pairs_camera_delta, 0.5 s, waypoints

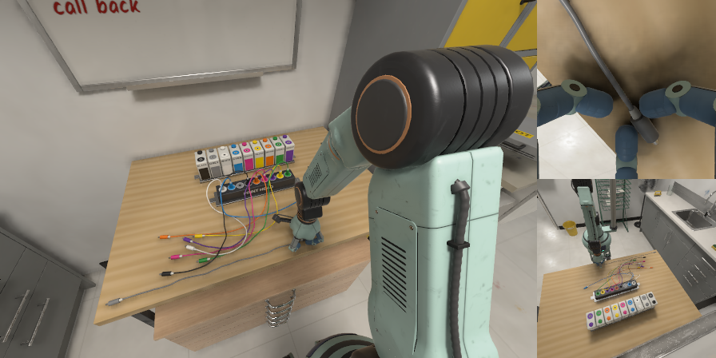R 113 218 697, 1 72 70, 66 -53 54, 24, tips 0 -20 132, 17 10 132, -17 10 132. Base. Camera 647, 0 -72 -70

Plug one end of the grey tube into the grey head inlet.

position x=+0 y=+4 z=+4 grip=-15 thumb thumb_x=+0 thumb_y=+7 thumb_z=+0 index index_x=-7 index_y=-4 index_z=+1 middle middle_x=+7 middle_y=-4 middle_z=+1 | base forward=+0 left=+0 turn_left=+0.0
